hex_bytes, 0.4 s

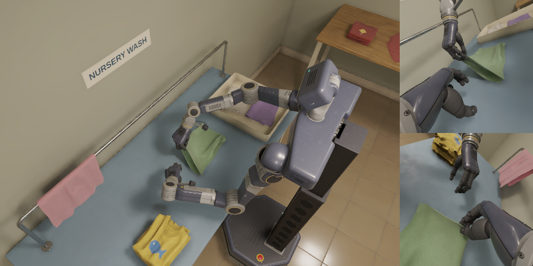R -54 1295 906, 6 100 7, -64 9 -76, 0, tips 15 38 126, 25 50 126, 6 53 127, -10 43 56, -22 42 51. L -71 1326 741, 15 95 27, 11 26 -96, 62, tips 15 -8 125, 24 -86 125, 7 -85 125, -10 -40 66, -22 -40 59. Base. Camera 2218, 2 79 61, 100 -3 0

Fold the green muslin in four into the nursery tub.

83D79664D800800800FFF8008008008008008008008008008008008008008008008008008008008008005A3800800800800800800800800800800800800800800800800800800
